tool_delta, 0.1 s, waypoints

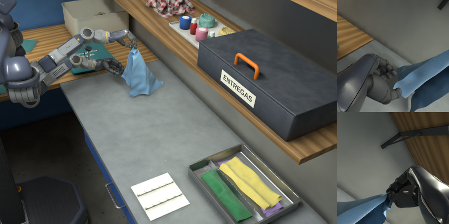R -136 843 1599, 71 70 -2, 65 -65 40, 0, tips 15 44 124, 21 52 126, 3 45 124, -12 47 122, -27 49 109. L -221 1022 1650, 83 37 -41, -44 0 -90, 30, tips 15 -24 124, 21 -69 125, 4 -69 125, -12 -70 121, -27 -72 109. Base. Camera 1126, 2 62 79, 100 -4 0

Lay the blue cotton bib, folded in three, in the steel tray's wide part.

R500500501500500500501t504528485i498479490m502494496r500501500l500500500 L502502527492499503501t500500500i500500500m500499500r499499501l500500500 B500500500
